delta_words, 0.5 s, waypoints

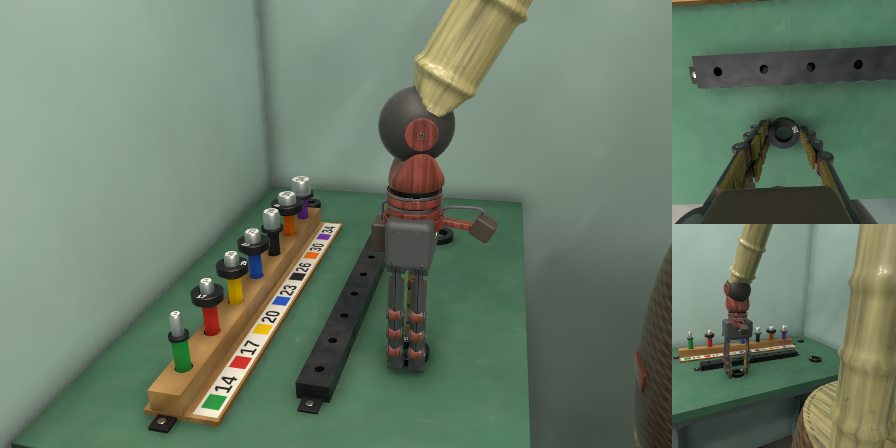R 80 447 649, -1 100 -1, 26 1 97, 48. Camera 1268, -1 40 92, 100 3 0

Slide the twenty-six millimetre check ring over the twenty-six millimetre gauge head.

R left 45 up 52 away 55 close 6
